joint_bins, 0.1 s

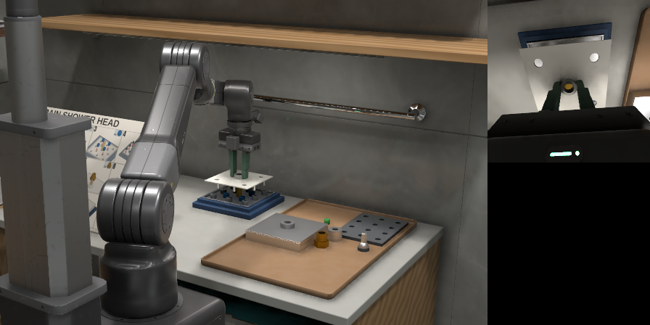R joints -23 67 35 0 78 23, 746 226 92, 0 0 -100, 1 -100 0, 27. Torso joints 476. Base. Camera -892 -849 677, 81 52 -27, 55 -84 1

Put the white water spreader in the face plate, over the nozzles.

128 129 128 128 127 128 0 128 128 128 128
